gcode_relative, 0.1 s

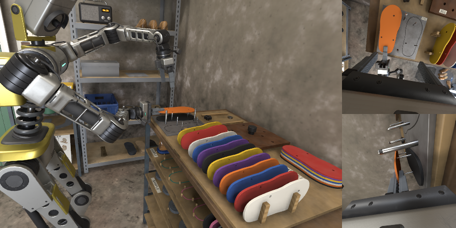R 549 133 70, 99 17 -1, -1 0 -100, 3. L 550 69 241, 21 1 -98, 7 -100 0, 110. Base. Camera 249 -863 439, 31 88 -35, 95 -31 7

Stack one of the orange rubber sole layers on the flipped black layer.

T1 G91 G1 X-0.7 Y0.5 Z-6.3 A-0.1 B0.9 C0.1 S0.0
